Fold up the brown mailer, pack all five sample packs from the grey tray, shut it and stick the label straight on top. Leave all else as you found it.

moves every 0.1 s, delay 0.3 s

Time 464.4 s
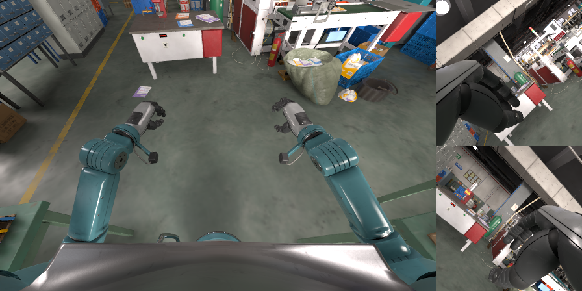C554 R545589343489574566488433573044t515517624i521576625m504576625e591602240 L444589344512574566487567427006t515464624i521443625m504443626e411609239 E500554

B502500498
B506501495
B511501492
B516502489
B521502486
B525502483
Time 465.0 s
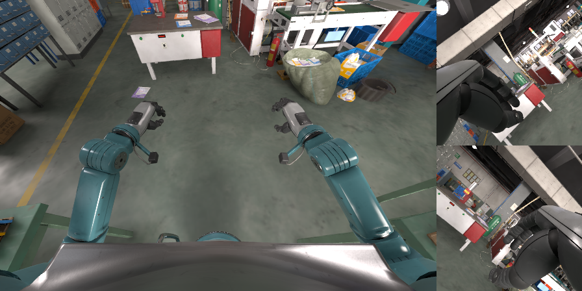C554 R545589343489574566488433573044t515517624i521576625m504576625e591602240 L444588344512574566487567427006t515464624i521443625m504443626e411609238 E500554

B528502480
B532503477
B536503474
B540503471
B544504469
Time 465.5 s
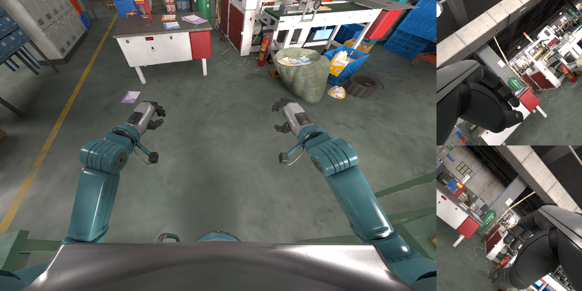C554 R545589343489574566488433573044t515517624i521576625m504576625e591602239 L444589344512574566487567427006t515464624i521443625m504443626e411609236 E500554

B547504466
B550504464
B553504462
B557504460
B559504458
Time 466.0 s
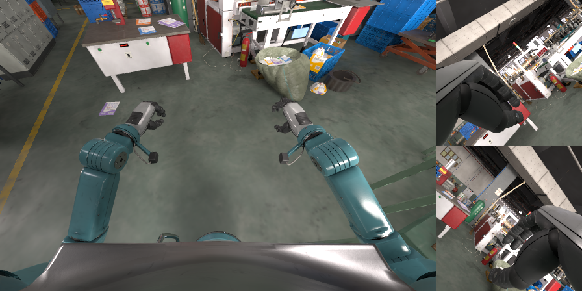C554 R545589343489574566488433573044t515517624i521576625m504576625e591602239 L444589344512574566487567427006t515464624i521443625m504443626e412609235 E500554

B562504456
B564504454
B566505453
B567505452
B569504450
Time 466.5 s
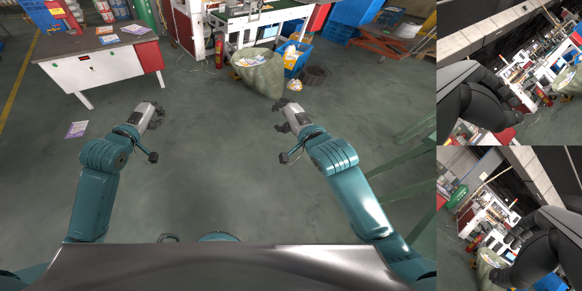C554 R545589343489574566488433573044t515517624i521576625m504576625e591602239 L444588344512574566487567427006t515464624i521443625m504443626e412609234 E500554

B571504449
B572504449
B572505449
B573505448
B573505448
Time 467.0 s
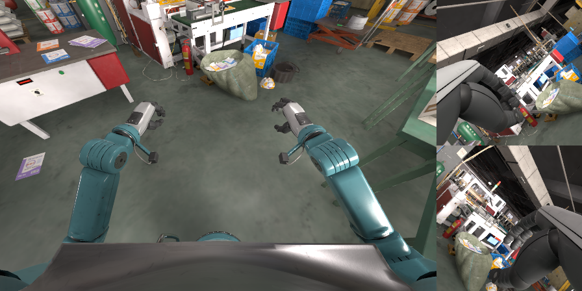C554 R545589343488574566488433573044t515517624i521576625m504576625e591602238 L444589344512574566487567427006t515464624i521443625m504443626e412609233 E500554

B573504448
B572504448
B572504448
B571505449
B570505450
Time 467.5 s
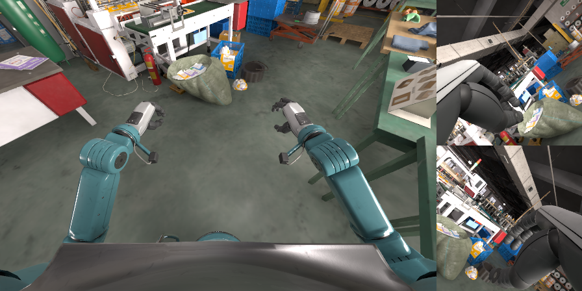C554 R545589343489574566488433573044t515517624i521576625m504576625e591602238 L444589344512574566487567427006t515464624i521443625m504443626e412609233 E500554

B569504451
B567504452
B565504453
B563505455
B561505457
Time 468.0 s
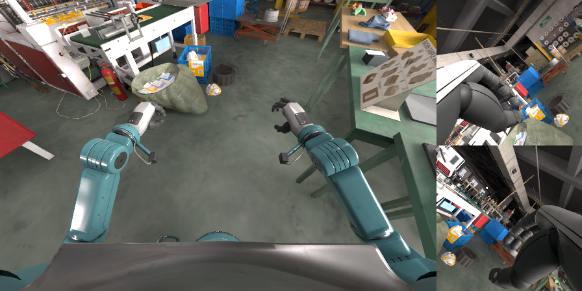C554 R545589343489574566488433573044t515517624i521576625m504576625e591602238 L444589344512574566487567427006t515464624i521443625m504443626e412609233 E500554

B558504459
B555504460
B552504462
B549504465
B546504468
